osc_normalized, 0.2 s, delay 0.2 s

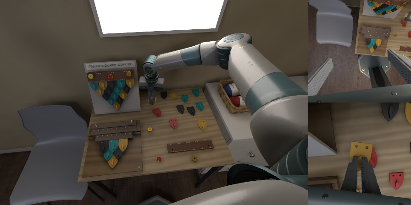R 665 -228 99, 1 0 -100, -48 -88 0, 9. L 610 169 690, 0 0 -100, 0 -100 0, 128. Base. Head -21 50. Camera 128 -29 769, 59 -23 -77, -37 -93 0

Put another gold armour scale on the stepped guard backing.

[-0.095, 0.271, 0.001, 0.003, -0.004, 0.061, 1.00, 0.002, 0.004, -0.002, 0.000, 0.000, 0.000, -1.00, 0.000, 0.000, 0.000, 0.000, 0.000]
